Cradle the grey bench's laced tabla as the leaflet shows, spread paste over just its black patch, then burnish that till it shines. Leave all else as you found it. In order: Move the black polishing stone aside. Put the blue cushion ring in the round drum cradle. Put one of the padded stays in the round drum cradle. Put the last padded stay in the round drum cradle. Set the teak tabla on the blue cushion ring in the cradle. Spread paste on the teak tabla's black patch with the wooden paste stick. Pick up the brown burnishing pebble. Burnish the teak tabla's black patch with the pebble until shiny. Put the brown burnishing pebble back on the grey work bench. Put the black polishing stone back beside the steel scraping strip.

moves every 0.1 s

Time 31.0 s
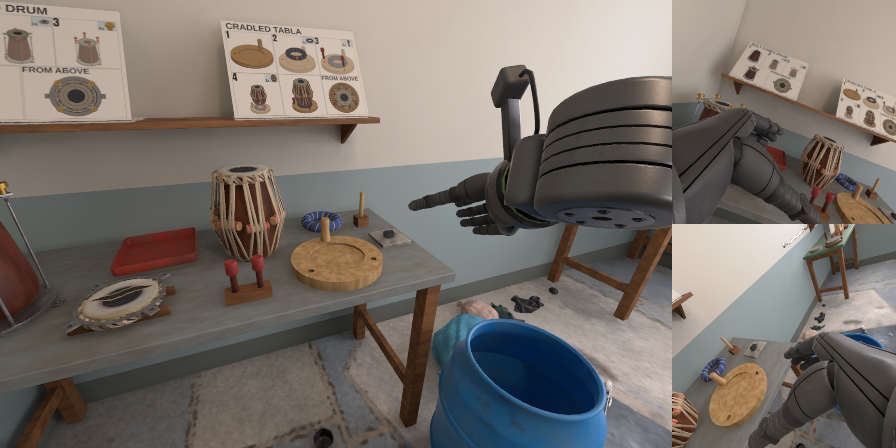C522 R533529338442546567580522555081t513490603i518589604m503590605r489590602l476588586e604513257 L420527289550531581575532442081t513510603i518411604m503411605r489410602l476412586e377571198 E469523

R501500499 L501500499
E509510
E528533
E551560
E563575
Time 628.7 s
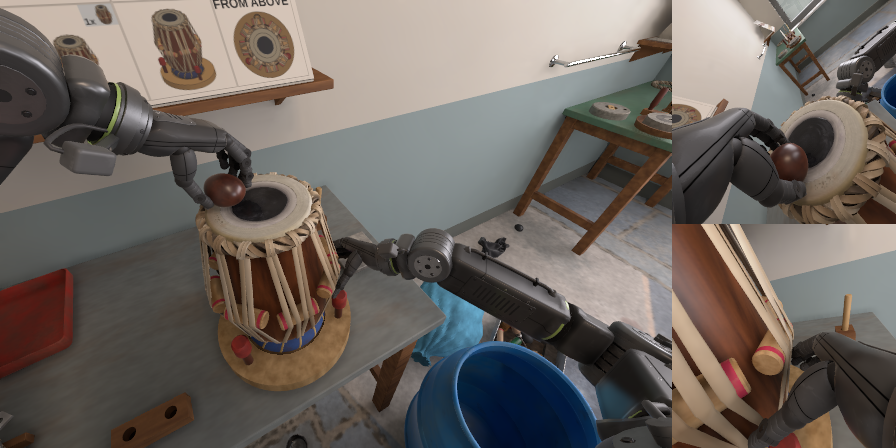C542 R494609336424557469462500593081t513489603i517590604m503590605r490590602l476588586e599597288 L464553327511599511430515430042t511487604i517433605m503432605r489438602l476438592e391557274 E486543

L536502534
L535503533
L508503507
L480503480
L468502468
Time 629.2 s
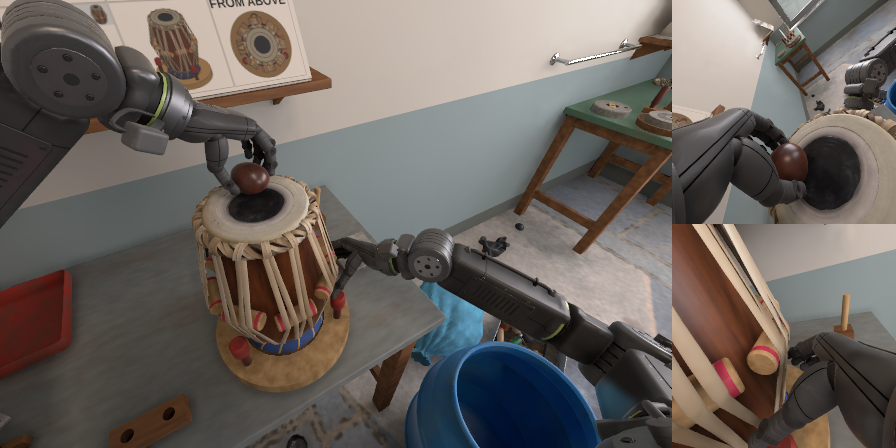C542 R493609336424557469462500593081t513489603i518589604m503590605r490590602l476588586e598597287 L468553331510599510430514430042t511487604i517433605m503431605r489437602l476438592e396555279 E486543

L472502473t503468491m501513497r501504499
L498502498
L522502522
L529503527
hold
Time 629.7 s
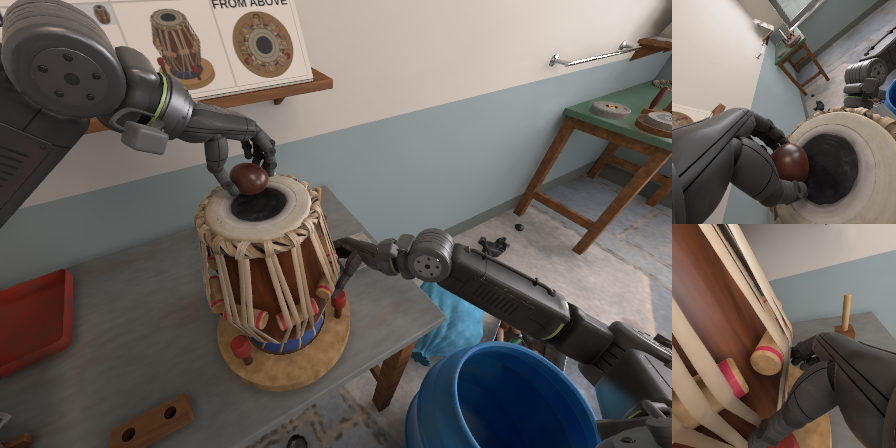C542 R493609336424557469462500593081t513489603i518589604m503590605r490590602l476588586e598597288 L471553334510599509430514430042t512488604i517434605m504433605r489438602l476438592e397555280 E486543

L493503492
L473503474t504466490
L474503475
L489502490
L514502514
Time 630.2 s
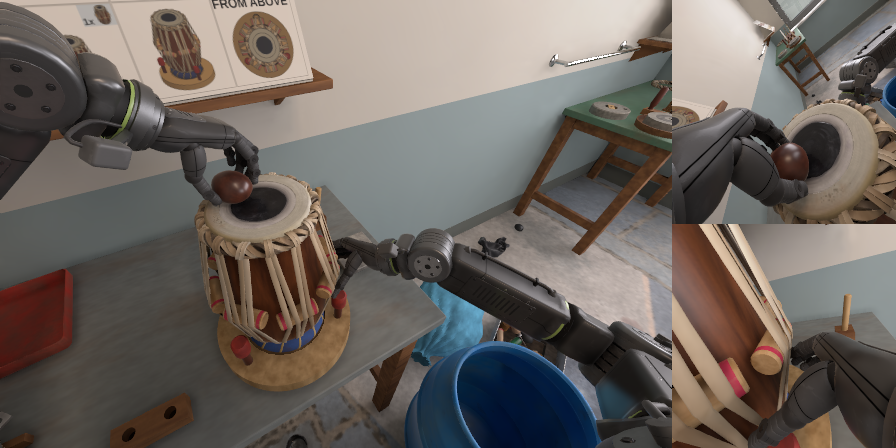C542 R494609336424557469462500593081t513489603i518589604m503590605r490590602l476588586e599597288 L465553329510599510430515430042t513488605i517434605m504433605r489439602l476438592e393557276 E486543

L530503529
L522503521
L501503499
L475503475t501467490r500502500
L464503464
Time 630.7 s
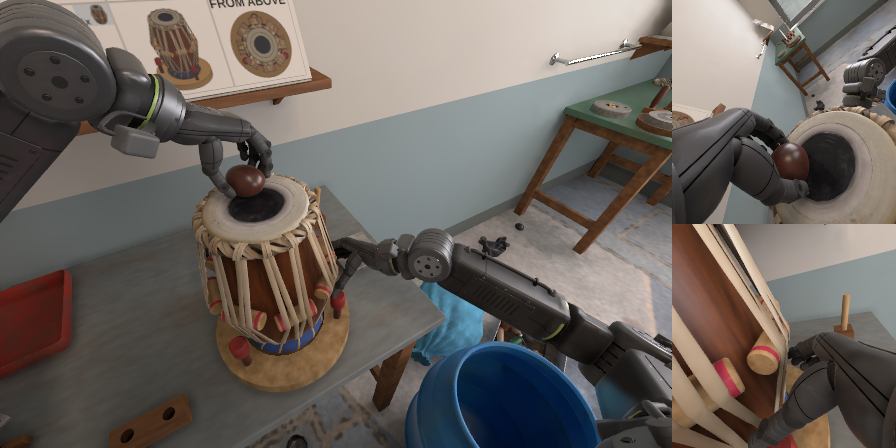C542 R493609336424557469462500593081t513489603i518589604m503590605r490590602l476588586e598597287 L467553330510599510430515430042t513487605i517433605m504432605r489438602l476438592e395556279 E486543

L481502482
L508502509
L531502530
L535503534
L511503509
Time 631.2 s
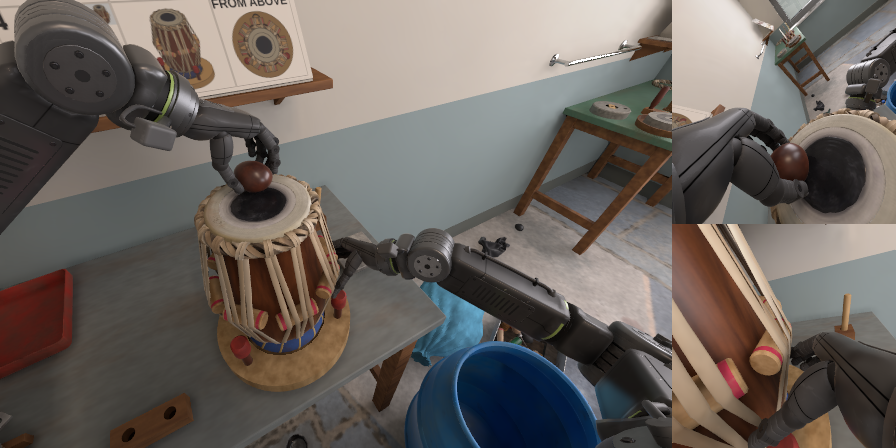C542 R493609336424557469462500593081t513489603i518589604m503590605r490590602l476588586e598597288 L472553335510599509430514430042t513488605i517434605m504432605r489438602l476438592e398555281 E486543

L483503482
L469502469
L473502474
L499502499
L522502522
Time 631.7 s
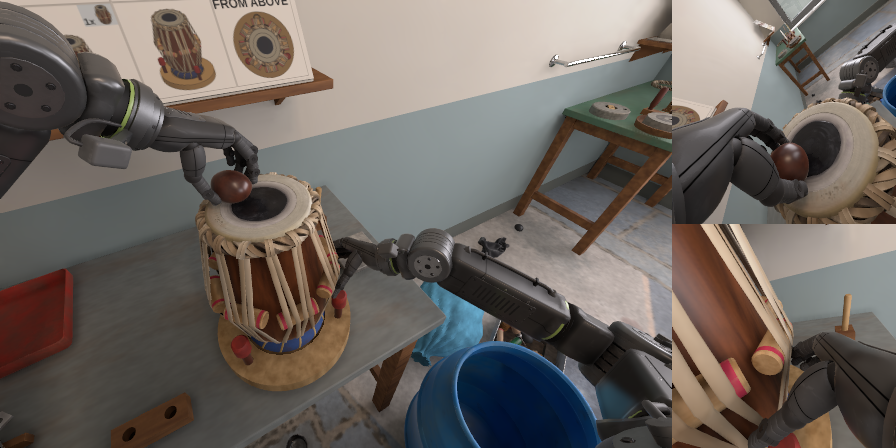C542 R494609336424557469462500593081t513489603i517590604m503590605r490590602l476588586e599597288 L466553329510599510430515430042t513487604i517433605m504432605r489438602l476438592e393556276 E486543

L526502525
L514503512t500467490r501503500
L489503488
L472503472
L478502479
